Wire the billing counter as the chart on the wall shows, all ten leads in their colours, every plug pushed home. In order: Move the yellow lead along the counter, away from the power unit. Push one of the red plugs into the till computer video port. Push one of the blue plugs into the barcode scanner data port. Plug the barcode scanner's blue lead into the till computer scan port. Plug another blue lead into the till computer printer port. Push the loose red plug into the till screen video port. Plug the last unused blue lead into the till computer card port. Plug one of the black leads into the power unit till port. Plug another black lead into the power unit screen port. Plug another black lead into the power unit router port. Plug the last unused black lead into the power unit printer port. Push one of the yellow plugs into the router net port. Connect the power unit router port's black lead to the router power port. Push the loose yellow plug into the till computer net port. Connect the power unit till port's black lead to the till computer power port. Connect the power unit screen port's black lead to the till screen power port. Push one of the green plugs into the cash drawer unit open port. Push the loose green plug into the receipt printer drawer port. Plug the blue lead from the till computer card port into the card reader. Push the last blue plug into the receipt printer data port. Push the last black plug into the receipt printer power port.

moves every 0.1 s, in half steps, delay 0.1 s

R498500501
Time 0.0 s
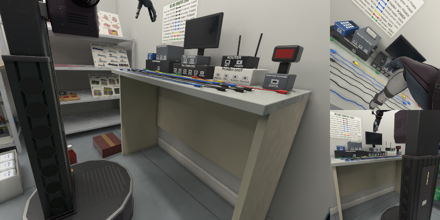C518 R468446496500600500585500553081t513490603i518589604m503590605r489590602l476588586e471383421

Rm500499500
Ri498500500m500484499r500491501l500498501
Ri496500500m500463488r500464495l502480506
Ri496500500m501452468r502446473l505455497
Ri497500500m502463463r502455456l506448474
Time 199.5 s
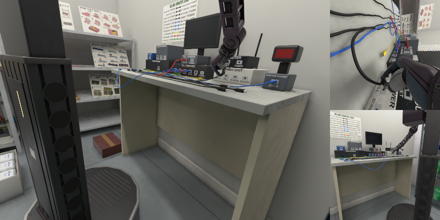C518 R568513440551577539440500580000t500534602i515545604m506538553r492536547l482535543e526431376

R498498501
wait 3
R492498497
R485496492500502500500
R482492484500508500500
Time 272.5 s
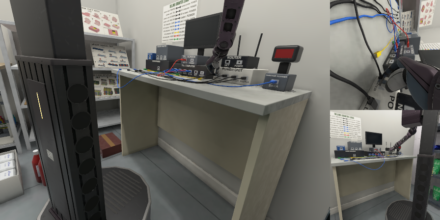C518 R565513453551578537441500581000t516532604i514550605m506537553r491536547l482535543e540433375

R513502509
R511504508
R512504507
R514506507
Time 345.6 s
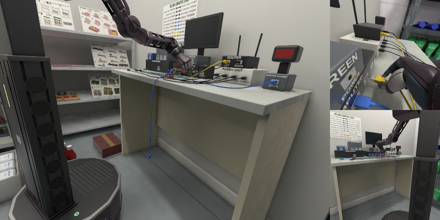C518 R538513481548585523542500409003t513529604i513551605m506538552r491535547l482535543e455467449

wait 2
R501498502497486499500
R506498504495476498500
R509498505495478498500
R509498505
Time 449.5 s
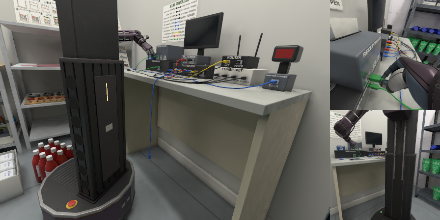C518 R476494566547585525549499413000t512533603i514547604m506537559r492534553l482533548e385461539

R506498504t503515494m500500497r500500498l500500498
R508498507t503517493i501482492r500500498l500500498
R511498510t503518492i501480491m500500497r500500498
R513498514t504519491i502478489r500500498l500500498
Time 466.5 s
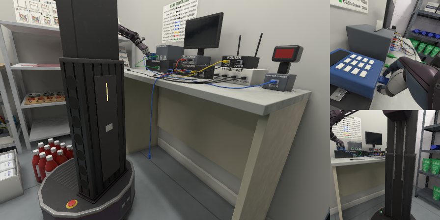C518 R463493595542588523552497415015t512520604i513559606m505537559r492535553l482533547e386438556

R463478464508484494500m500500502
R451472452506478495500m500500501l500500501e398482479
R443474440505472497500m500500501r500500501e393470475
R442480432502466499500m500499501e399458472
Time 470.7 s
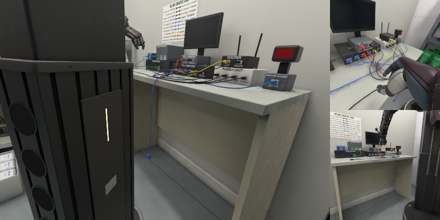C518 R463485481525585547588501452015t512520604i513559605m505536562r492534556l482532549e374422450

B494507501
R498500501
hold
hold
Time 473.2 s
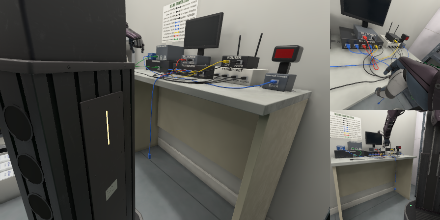C518 R461492471513596524597493478025t512514604i512566605m505536562r492534556l482532549e374428441

R489520472469474504500
R489522472469474504500
R489522472469472504500
R489522472469472504500
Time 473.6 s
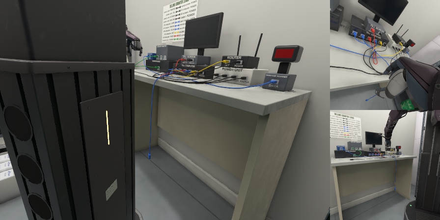C518 R459496465508600505600492497025t512514604i512566605m505536562r492534556l482532549e373432439

R489520472469474505500
R489522472469474505500
R491524471469474504500
R494528472467476500500
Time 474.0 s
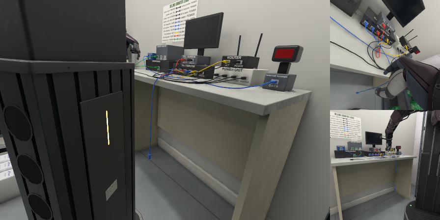C518 R457501459506599485599497517025t512514604i512566605m505536562r492534556l482532549e373436436

R499532474467478496500
R505540478466480489500
R511546477467480487500
R513550476468482484500
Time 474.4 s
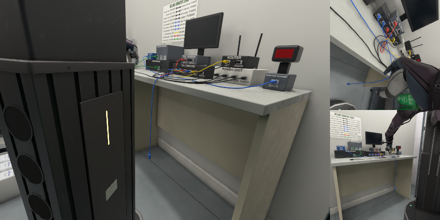C518 R457507454512594467595498530025t512514604i512566605m505536562r492534556l482532549e373440434

R513550476468482484500
R513550476466482485500
R513550476466482485500
R513550476466482485500
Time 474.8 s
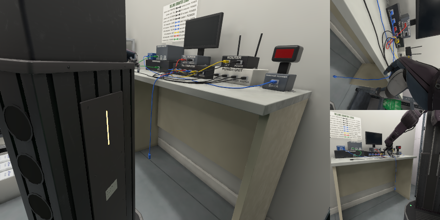C518 R460516450527582449591496542025t512514604i512566605m505536562r492534556l482532549e377451427

R513550476468482484500
R513550476466482485500
R513548476469482486500
R510538480474486488500
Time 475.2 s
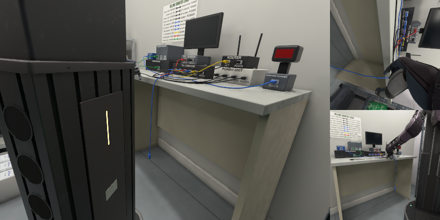C518 R463527444544562435583498555025t512514604i512566605m505536562r492534556l482532549e385465417

R506526484483490492500
R503512492491496495500
hold
R499500498500500500500
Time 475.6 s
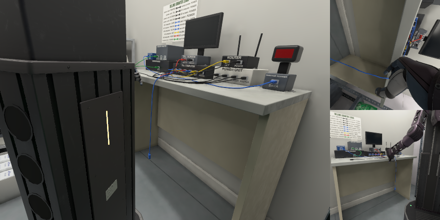C518 R465531442551553432580500560025t512514604i512566605m505536562r492534556l482532549e389468414

R499500498
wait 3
R499500498
R499506498e500504504
R499514498e500514504
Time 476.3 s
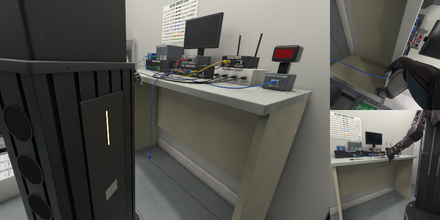C518 R465531442551553432580500560025t512514604i512566605m505536562r492534556l482532549e389468414

R500524500e499524503
R500530500e500534500
R500538500e500540500
R499546498e503546501
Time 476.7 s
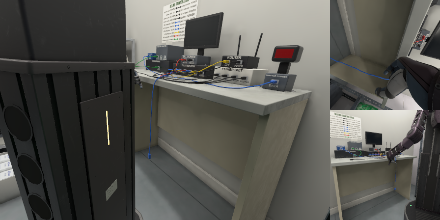C518 R465537442551553432580500560025t512514604i512566605m505536562r492534556l482532549e389475414

R499554498e506550499
R499554498e506550499
R499552498e504548500
R499546498e503546501
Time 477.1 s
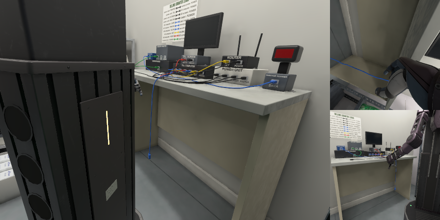C518 R465546442551553432580500560025t512514604i512566605m505536562r492534556l482532549e389482414

R499544498e503546501
R500542500e500544500
R500544500e501544502
R499542498e499544503
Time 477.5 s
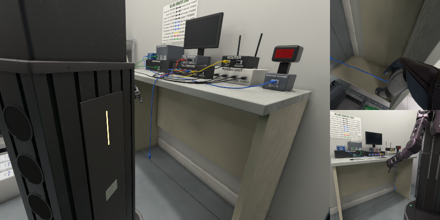C518 R465555442551553432580500560025t512514604i512566605m505536562r492534556l482532549e390491414

R499544498e500544500
R499544498e500544500
R499544498e500546500
R499544498e500546500
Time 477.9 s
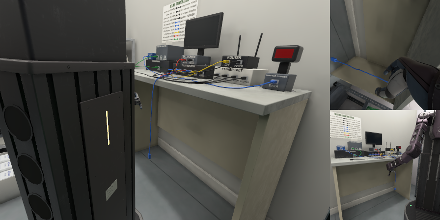C518 R465565442551553432580500560025t512514604i512566605m505536562r492534556l482532549e390502414

R500544500e500546500
R502544499e501546502
R502546499e501546502
R499546498e500546500
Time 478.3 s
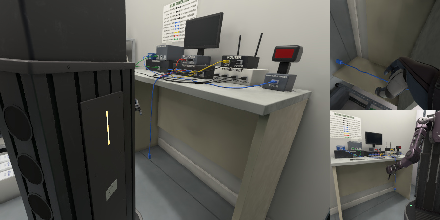C518 R465574442551553432580500560025t512514604i512566605m505536562r492534556l482532549e390511414

R499546498e502546499
R499544498e500544500
R499542498e500544500
R499544498e500544500
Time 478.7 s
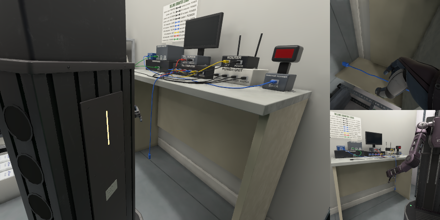C518 R465583442551553432580500560025t512514604i512566605m505536562r492534556l482532549e390520414

R499542498e500544500
R500544500e501546502
R500544500e500546500
R500546500e501546502
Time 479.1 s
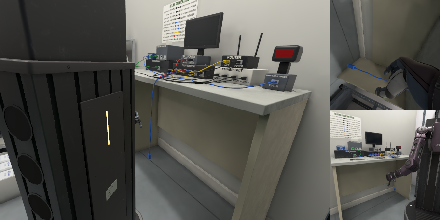C518 R465591442551553432580500560025t512514604i512566605m505536562r492534556l482532549e390529414

R499544498e500546500
R499544498e500546500
R499546498e500546500
R500544500e501546502
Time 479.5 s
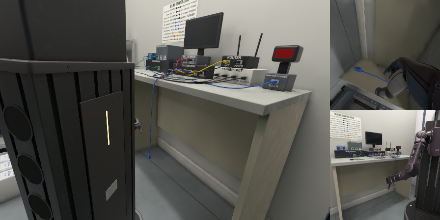C518 R465599442551553432580500560025t512514604i512566605m505536562r492534556l482532549e390535414

R500546500e501546502
R500542500e498544501
R499538498e496544500
R499530498e492538502
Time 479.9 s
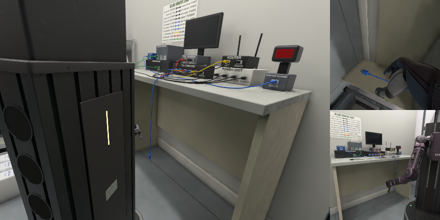C518 R465608442551553432580500560025t512514604i512566605m505536562r492534556l482532549e390544414

R499522498e494526501
R499514498e498514501
hold
hold
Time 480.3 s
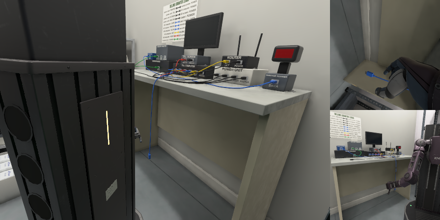C518 R465613442551553432580500560025t512514604i512566605m505536562r492534556l482532549e388550415

R502500499
hold
hold
R508506498
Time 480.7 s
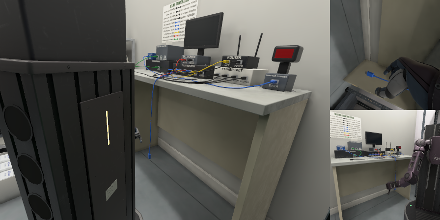C518 R465613442551553432580500560025t512514604i512566605m505536562r492534556l482532549e388550415

R516516497
R531530496500502500500
R544542495500504500500
R552548493
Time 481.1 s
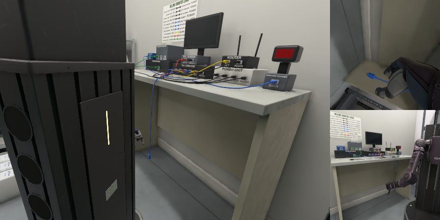C518 R469617441550553432580500559025t512514604i512566605m505536562r492534556l482532549e392552415

R549546492501504502500
R539536493
R527526496
R514514498502500499500
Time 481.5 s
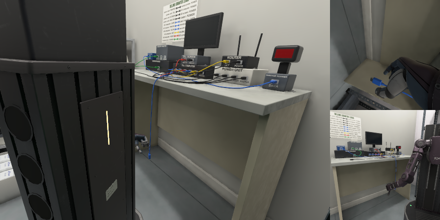C518 R478626440549553430582501557025t512514604i512566605m505536562r492534556l482532549e405557417

hold
hold
R500500500
hold
hold
